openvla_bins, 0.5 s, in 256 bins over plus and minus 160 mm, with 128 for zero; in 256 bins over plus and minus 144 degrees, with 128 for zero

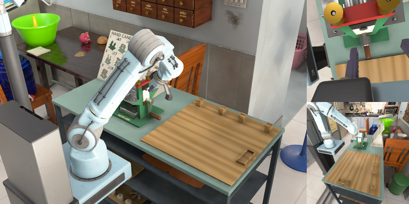R -10 -58 1586, -44 47 76, 66 -41 63, 72. Base. Camera 955, -3 -86 -52

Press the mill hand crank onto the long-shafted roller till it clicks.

128 117 121 128 128 128 255 128 128 128
